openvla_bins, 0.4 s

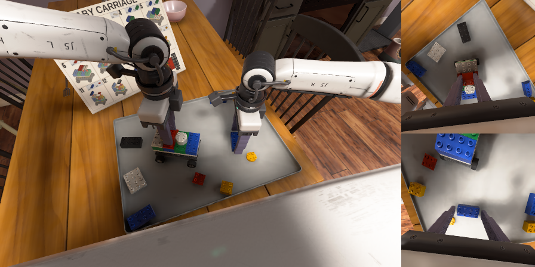R 116 17 584, 0 55 84, 0 -84 55, 76. L -85 3 505, 0 55 84, 15 -83 54, 30. Base. Head -14 57. Camera 1290, 0 -55 -84

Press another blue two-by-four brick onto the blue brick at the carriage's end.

128 131 133 128 128 128 72 128 128 128 128 128 128 88 128 128 128 128 128
